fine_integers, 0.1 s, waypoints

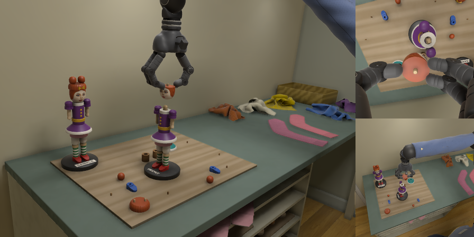R 760 10 283, 0 0 -100, 56 83 0, 38, tips 0 -31 159, 15 30 160, -15 30 160. Camera 290 885 488, 42 -86 -30, -89 -46 6
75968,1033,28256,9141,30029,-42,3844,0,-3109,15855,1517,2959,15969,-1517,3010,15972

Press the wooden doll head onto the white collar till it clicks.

75670,3680,29447,10844,29502,86,2383,0,-1981,15370,1517,2027,15557,-1517,1975,15583
